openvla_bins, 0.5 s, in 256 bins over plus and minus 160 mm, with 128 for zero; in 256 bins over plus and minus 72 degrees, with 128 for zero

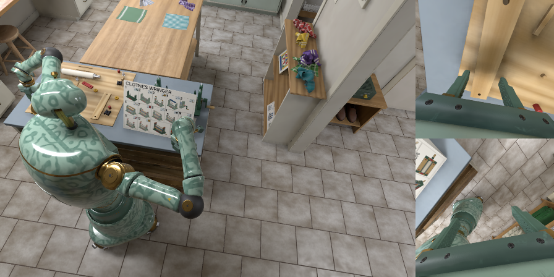R -109 70 1072, -8 54 84, 76 57 -29, 110. L -1058 -237 1451, -8 69 72, 100 5 7, 62. Base. Camera 1219, 9 -54 -84

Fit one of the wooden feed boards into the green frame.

128 128 128 128 128 128 255 127 133 137 128 128 128 144 128 128 128
